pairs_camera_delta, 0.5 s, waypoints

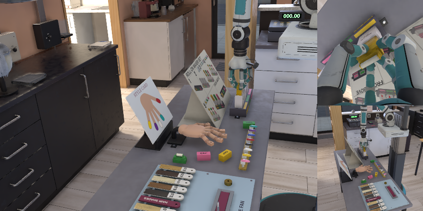R 390 -99 1611, 8 92 39, -92 -8 37, 21, tips 0 -18 146, 31 -10 146, 10 15 146, -11 16 145, -30 -9 146. Base. Camera 725, -6 -91 -40

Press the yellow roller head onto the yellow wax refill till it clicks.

position x=+2 y=+10 z=+4 rotation rx=-0.1 ry=+0.0 rz=-0.1 grip=-16 thumb thumb_x=+0 thumb_y=+23 thumb_z=-15 index index_x=-31 index_y=+10 index_z=-17 middle middle_x=-18 middle_y=-25 middle_z=-21 ring ring_x=+16 ring_y=-23 ring_z=-19 little little_x=+31 little_y=+9 little_z=-17 | base forward=+0 left=+0 turn_left=+0.0
